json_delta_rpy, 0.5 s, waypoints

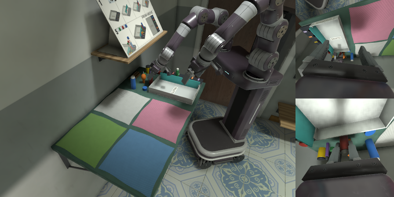R 595 -111 58, 40 -31 -86, 62 79 0, 26. L 441 189 215, 16 -34 -93, 90 45 0, 94. Base. Camera 794 890 704, -13 -76 -64, -98 18 -1

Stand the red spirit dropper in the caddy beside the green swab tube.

{"right": {"position": {"x": -21.7, "y": -27.9, "z": 24.7}, "rotation": {"roll": 0.4, "pitch": -0.1, "yaw": 0.1}, "grip": 0.24}, "left": {"position": {"x": -0.1, "y": 0.1, "z": 0.0}, "rotation": {"roll": 0.2, "pitch": 0.0, "yaw": 0.2}}, "base": {"forward": 0.1, "left": -0.3, "turn_left": 0.0}}
